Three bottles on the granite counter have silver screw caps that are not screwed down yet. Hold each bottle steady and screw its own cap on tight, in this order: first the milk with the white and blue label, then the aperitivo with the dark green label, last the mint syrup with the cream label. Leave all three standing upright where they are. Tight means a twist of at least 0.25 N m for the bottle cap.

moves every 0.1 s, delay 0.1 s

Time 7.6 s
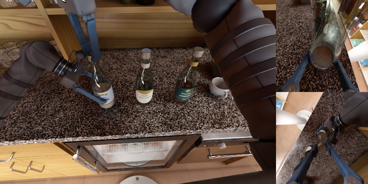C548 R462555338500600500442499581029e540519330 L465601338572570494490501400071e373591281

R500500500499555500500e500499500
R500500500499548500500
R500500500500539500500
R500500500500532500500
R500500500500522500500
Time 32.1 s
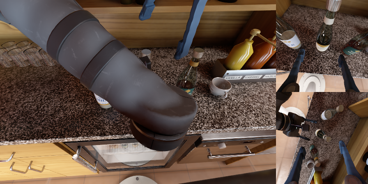C548 R512534326486595526444470577124e599502311 L505585319498574567600500502124e438498306

hold
hold
hold
hold
hold
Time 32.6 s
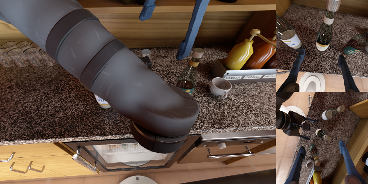C548 R512534326486595526443471577124e599501310 L505585319498574567600500502124e439498306

hold
hold
hold
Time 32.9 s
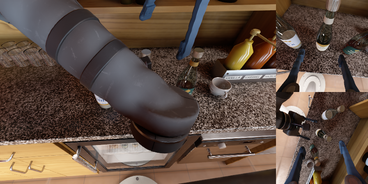C548 R512534326486595526443471577124e599501310 L505585319498574567600500502124e439498306

hold
hold
hold
hold
hold
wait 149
done
